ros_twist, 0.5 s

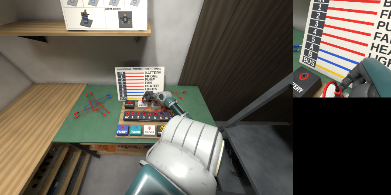R 427 -467 884, 42 43 -80, 76 -64 6, 1, tips 16 35 124, 16 57 126, 7 45 63, -10 44 55, -22 42 51. Base. Head -54 49. Camera 97 -68 1521, 39 -52 -76, -80 -59 0

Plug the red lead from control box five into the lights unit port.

twist: {linear: {x: 0.000, y: 0.000, z: -0.012}, angular: {x: -0.01, y: 0.01, z: 0.00}}
gripper: {position: 0.000}
thumb: {thumb_x: 0.002, thumb_y: 0.017, thumb_z: -0.009}
index: {index_x: 0.006, index_y: -0.016, index_z: -0.010}
middle: {middle_x: 0.000, middle_y: 0.000, middle_z: 0.000}
ring: {ring_x: 0.000, ring_y: 0.000, ring_z: 0.000}
little: {little_x: 0.000, little_y: 0.000, little_z: 0.000}
cmd_vel: {linear: {x: 0.000, y: 0.000}, angular: {z: 0.000}}
head: {pan: 0.00, tilt: 0.00}
